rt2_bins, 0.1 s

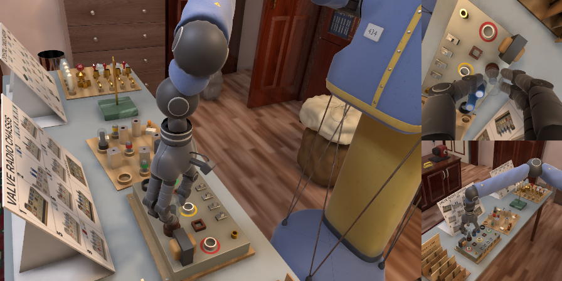R 888 136 130, 1 0 -100, 86 51 1, 30, tips 0 -27 176, 15 26 178, -15 26 178. Base. Camera 1089 617 651, -42 -72 -55, -89 46 8

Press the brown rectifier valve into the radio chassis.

0 128 128 128 128 128 128 229 128 128 128 128 128 128 128 128 128 128 128 128
